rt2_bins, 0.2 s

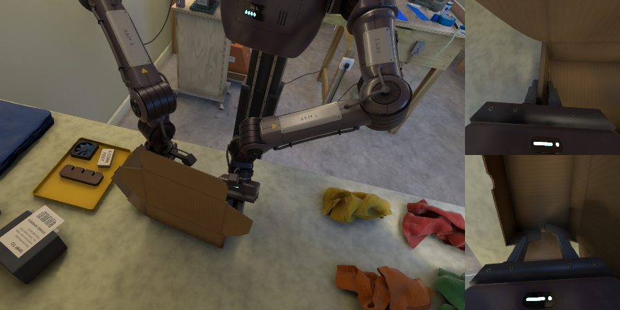R 496 -127 82, 0 0 -100, 100 3 0, 60. L 503 95 40, 55 15 -82, -1 -98 -19, 18. Base. Camera 897 148 741, -66 -15 -74, -34 93 12

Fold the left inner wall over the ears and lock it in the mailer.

0 128 128 128 128 128 128 116 128 129 126 128 128 128 225 128 128 128
